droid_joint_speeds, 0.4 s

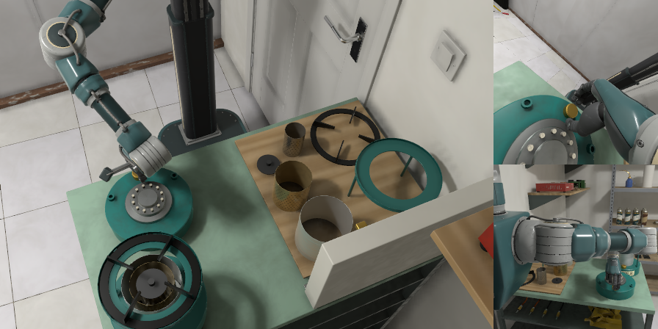R joints 78 49 -100 72 98 -106 -164, 472 -341 81, -1 -1 -100, -99 -12 1, 38, tips 15 21 124, 23 74 125, 7 74 125, -10 40 66, -22 39 59. Torso joints 803. Base. Camera 1228 -382 1212, -50 23 -84, 38 92 3

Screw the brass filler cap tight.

[-0.02, 0.00, 0.00, 0.00, -0.02, 0.02, 0.00, 0.88, 0.003, 0.039, -0.010, -0.001, -0.022, -0.004, -0.001, -0.024, -0.005, 0.000, 0.000, -0.008, -0.001, 0.000, -0.004, 0.000, 0.000, 0.000, 0.000]
